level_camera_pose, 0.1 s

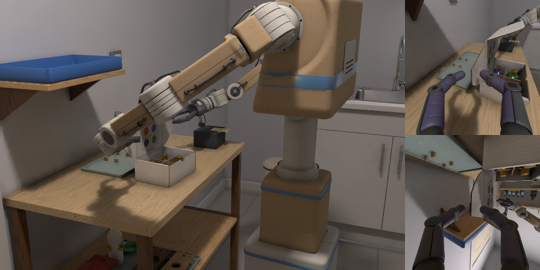R -116 402 1644, -80 26 -53, 55 0 -83, 28, tips 0 -22 146, 0 22 146. L -260 401 1372, -1 26 97, 100 0 1, 27, tips 0 22 146, 0 -22 147. Base. Camera 574, 0 27 96, 100 0 0
R471600661420526447555500417028t500500500i500500500 L435600593499526597600500501027t500500500i500500500 B500500500

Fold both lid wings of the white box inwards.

R470600659419526447555500416027 L436600595500526597600500500027
